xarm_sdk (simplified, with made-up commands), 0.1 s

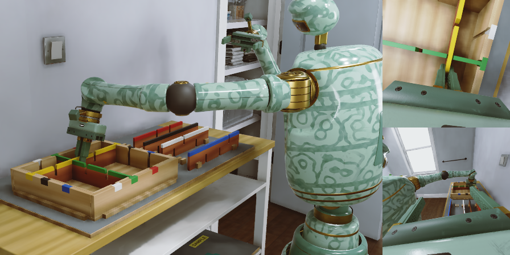R 430 -81 375, -17 98 -7, 98 17 10, 110. L 595 570 64, 0 33 -94, 100 0 0, 7. Base. Camera -426 1535 556, 53 -81 -27, -83 -55 3
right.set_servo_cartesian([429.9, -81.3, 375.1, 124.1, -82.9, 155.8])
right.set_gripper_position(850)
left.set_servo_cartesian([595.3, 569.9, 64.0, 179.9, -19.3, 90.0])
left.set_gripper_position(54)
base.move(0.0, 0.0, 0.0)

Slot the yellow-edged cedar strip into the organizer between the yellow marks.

right.set_servo_cartesian([430.9, -80.9, 375.0, 124.3, -82.9, 155.6])
left.set_servo_cartesian([595.9, 569.9, 61.4, 180.0, -19.3, 89.9])
left.set_gripper_position(216)
